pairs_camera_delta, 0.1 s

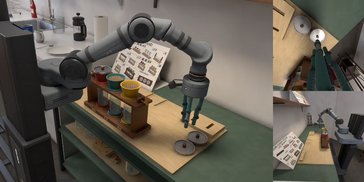R 215 129 1016, -7 89 46, 55 42 -73, 35. Base. Camera 1500, 5 -89 -46

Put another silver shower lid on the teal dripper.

position x=+2 y=+43 z=+19 rotation rx=-0.2 ry=+0.3 rz=-0.8 | base forward=+0 left=+0 turn_left=+0.0
